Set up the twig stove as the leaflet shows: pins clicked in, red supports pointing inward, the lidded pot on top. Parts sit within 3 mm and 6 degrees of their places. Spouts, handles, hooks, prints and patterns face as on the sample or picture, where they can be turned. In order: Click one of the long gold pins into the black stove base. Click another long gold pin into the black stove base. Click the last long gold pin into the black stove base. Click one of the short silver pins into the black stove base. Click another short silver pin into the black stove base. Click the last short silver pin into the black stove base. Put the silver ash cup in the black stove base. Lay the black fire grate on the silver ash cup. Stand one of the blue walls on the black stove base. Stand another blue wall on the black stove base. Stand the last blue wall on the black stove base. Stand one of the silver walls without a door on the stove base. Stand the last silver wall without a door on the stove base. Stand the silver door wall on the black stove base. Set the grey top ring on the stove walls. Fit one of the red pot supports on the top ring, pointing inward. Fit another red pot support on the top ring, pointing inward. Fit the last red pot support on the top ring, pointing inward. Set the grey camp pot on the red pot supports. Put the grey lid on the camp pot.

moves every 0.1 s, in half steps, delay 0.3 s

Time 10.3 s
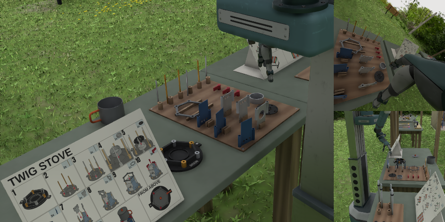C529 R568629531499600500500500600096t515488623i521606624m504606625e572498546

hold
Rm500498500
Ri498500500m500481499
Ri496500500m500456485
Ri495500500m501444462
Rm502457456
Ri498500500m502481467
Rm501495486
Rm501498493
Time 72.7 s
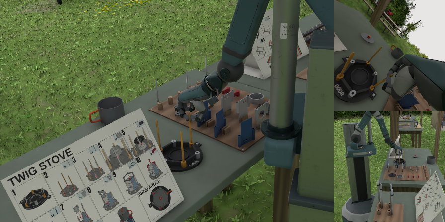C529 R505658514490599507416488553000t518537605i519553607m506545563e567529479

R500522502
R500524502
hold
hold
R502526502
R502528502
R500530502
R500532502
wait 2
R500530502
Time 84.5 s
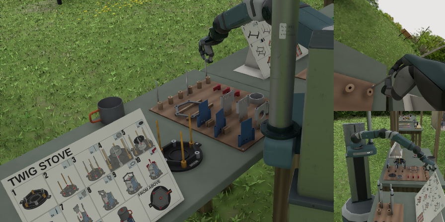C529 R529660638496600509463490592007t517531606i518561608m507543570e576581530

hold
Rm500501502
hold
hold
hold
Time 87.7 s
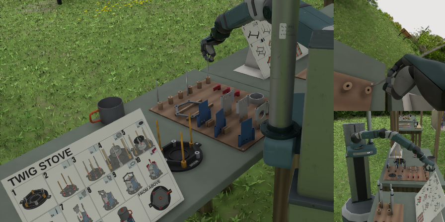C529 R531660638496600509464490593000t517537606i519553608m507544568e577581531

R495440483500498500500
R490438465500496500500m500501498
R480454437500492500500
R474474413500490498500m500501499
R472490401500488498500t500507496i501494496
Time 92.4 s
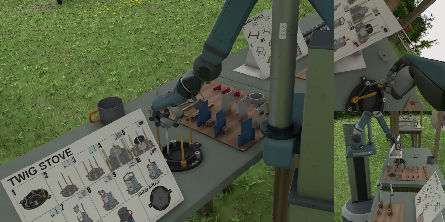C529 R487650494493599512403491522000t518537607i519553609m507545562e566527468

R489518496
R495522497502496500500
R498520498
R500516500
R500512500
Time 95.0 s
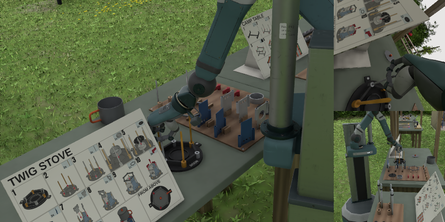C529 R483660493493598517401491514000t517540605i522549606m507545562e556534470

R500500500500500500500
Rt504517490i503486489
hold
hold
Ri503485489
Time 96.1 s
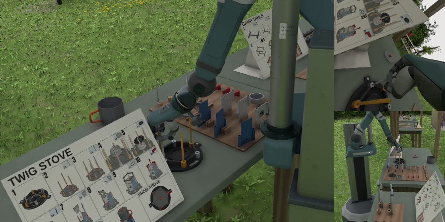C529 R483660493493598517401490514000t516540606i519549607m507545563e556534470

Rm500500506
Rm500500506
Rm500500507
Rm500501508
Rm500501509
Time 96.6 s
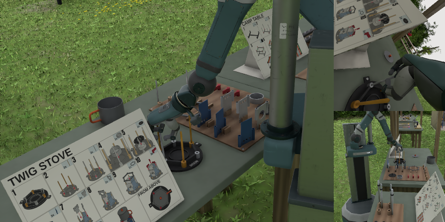C529 R483660493492598517401490514005t517532606i518562608m506544569e557534470

Rm500501509
Rm500501509
hold
Rm499502508
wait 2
R498512500498502498500
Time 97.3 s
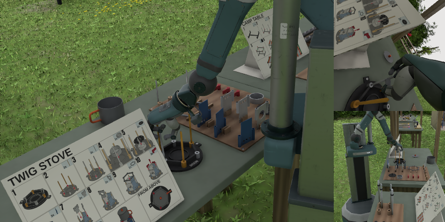C529 R483659493492598517401490514005t517532606i518562608m507542574e557533470

R498512500496504499500
R500510502492508499500
R500508502490512500500m500503507
R500506502488514500500m500503506
R500504502486516503500m500501503
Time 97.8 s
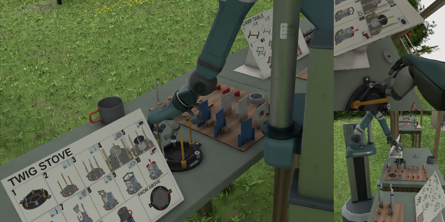C529 R483659493492598515402489516005t517532606i518562608m506542574e557533470

R502494502489514504500m500501497
R504492501491512504500m500500496
R502496502492508501500m500500496
R500500500496504501500
R500500500498502500500m500499498
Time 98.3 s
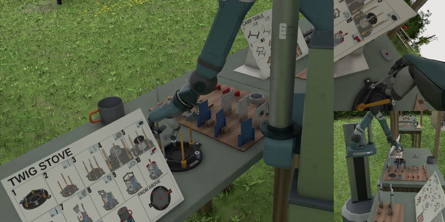C529 R483659493491599506405490530006t517532606i518562608m506545579e557533471

hold
hold
Rt500501500i500499500m500499499
Rt500505500i500495500
hold
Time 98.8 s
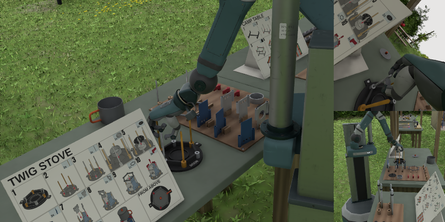C529 R483659493491600503406490533006t517532606i518562608m506544575e558533471

Ri500495500
Ri500495500
Rt500501500i500495500
Rt500496500i500497500
Rt500499499i500499499m500500499
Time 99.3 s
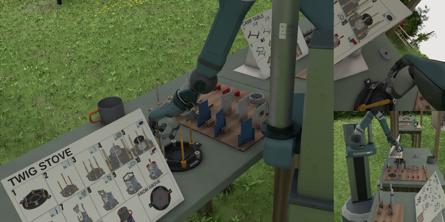C529 R483659493491600503406490533000t517537606i518557608m506543574e558533471

Rt501501498i501499498m500500497
Rt501504498i501497498
Rm500500497
Rm500500497
Rm500500497
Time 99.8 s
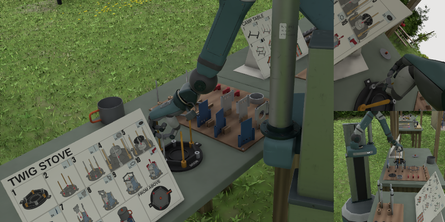C529 R483659493491600503406490533000t518536606i519554607m506543572e558533471

Rm500500497
Rt500501500m500500497
Ri500499500m500501499
Rt500503499i500497499
R500502500t501506497i501494497m500501499
R500504500t501507497i501493496m500500497
R500508500t501508497i501493496m500500497
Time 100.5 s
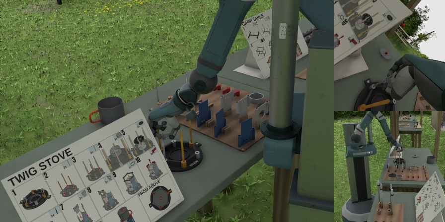C529 R483659493491600503406490533000t518536606i519553608m506544567e558533471

R502510500t501508496i501492495m500500497
R502512500t501510496i502491495
Rt501512494i502489493m500501499
Rt502513494i503487493
Rt502515492i503486491
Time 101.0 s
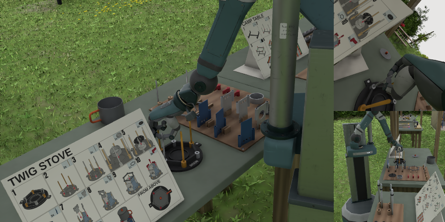C529 R483659493490599503406490533000t518537605i519553607m506544564e557533471

Rt502516491i503485490
hold
R502508500
R502504500
R502500502
R502498502
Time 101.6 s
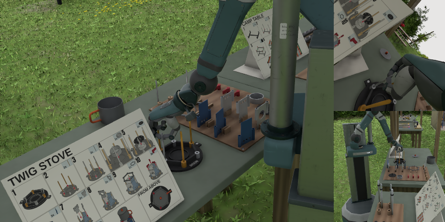C529 R483659493490599503406490533000t518537605i519553607m506545563e557533471

R500496500
Rt502512494i503488493m500500499
Rt501508496i502492495
Rt501507497i502493496
hold
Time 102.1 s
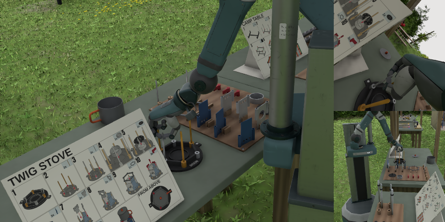C529 R483659493491600503406490533000t518537606i519553608m506545563e558533471

hold
R502498500
Rt501508496i499492495
R500498500t501509496i499491495
hold
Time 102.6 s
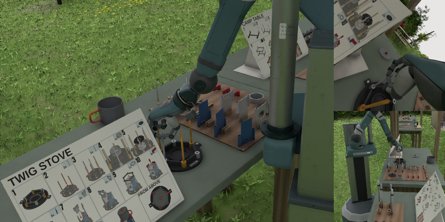C529 R483659493491600503406490533000t518537606i522552608m506545562e558533471

Ri499491494
Rt502510495i501490493
hold
hold
R502498500t503513493i503488492
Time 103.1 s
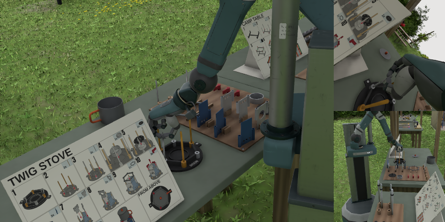C529 R483658493491600503406490533000t517537606i520553608m506545562e558532471

R502496500t502510495i502490494
R500500500i502490493
R500506500
R500512500
R500516500
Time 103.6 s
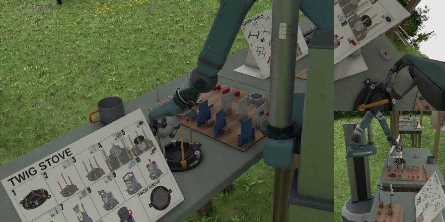C529 R483658493491600503406490533000t517537606i519553608m506545562e558532471

R502518500t502511494i501489493
R502518500t503513493i502487491
R502518500t503515492i502485490m500500501
Rt504517491i503483489
Rt504519490i504482488
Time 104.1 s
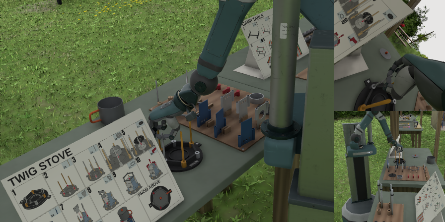C529 R483660493490599503406490533000t517537605i520553608m506545562e557533471

Rt504521488i504480486
Rt504521487
R502514500
R502510500
R504506499
R504502499
R502498502
R502496502
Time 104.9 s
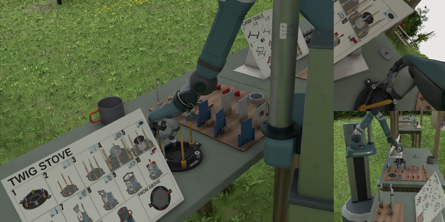C529 R483660493490599503406490533000t517537605i519553608m506545563e557533471

R502494500
hold
Rt504521485i505480483
hold
Rt504520486i505481484
R502498502t502510494i502490493
R502500502t500499500i501500500
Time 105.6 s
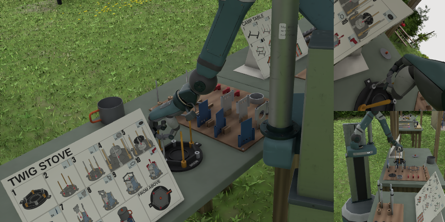C529 R483659493491600503406490533000t517538607i519553609m506545563e558533471

Rt500497500i500502500
Rt500495500i499505500
Rt500492500i499509499m500499503
Rt500496500i498509499m500500506
Ri499505499m500500506
Rt501501500i499500500m500500506
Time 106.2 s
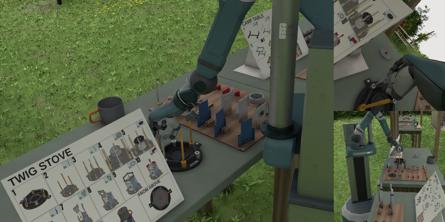C529 R483659493491600503406490533002t517534606i519557609m506545563e557533471

Rm500499505
R500496500m500500502
R500490500i500499500m500500502
R500476500m500500502
R502460500
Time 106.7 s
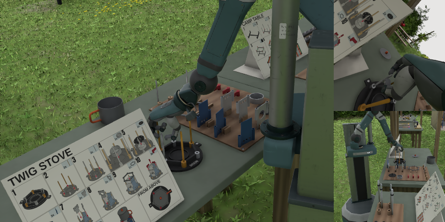C529 R483659493491600503406490533006t518532606i518562608m507544572e557533471

R505452517500504500500
R513452546500510500500
R518466574500516500500
R521482592500520500500
R523496602500522500500
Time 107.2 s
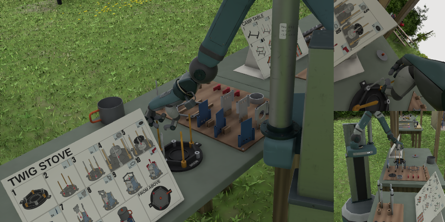C529 R484650496491599504407490535006t518532606i518562608m507544574e563529470

R523502606500522500500
R526506607500522500500
R528506607502520500500
R528506607502520500500
R526506607500520500500
